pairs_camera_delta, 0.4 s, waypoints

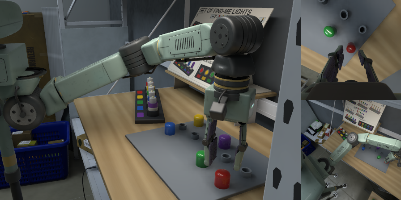R 151 117 573, 0 94 33, 86 17 -48, 43. Base. Camera 376, -1 -94 -33

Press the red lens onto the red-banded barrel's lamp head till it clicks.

position x=+2 y=+7 z=+3 rotation rx=-0.3 ry=+0.1 rz=-0.3 | base forward=+0 left=+0 turn_left=+0.0
